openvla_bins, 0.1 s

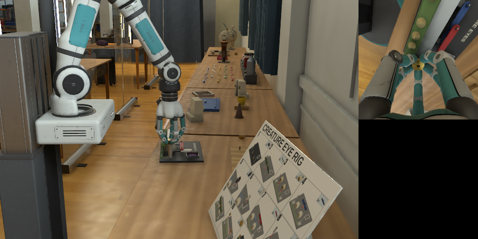R -34 73 1487, 0 96 26, 87 13 -48, 19, tips 0 -17 146, 17 -6 146, 10 14 145, -10 15 146, -17 -5 146. Base. Camera 551, 0 -96 -26

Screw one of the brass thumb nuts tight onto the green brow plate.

128 128 128 128 167 139 7 128 128 128 128 128 128 128 128 128 128 128 128 128 128 128 128 128 128
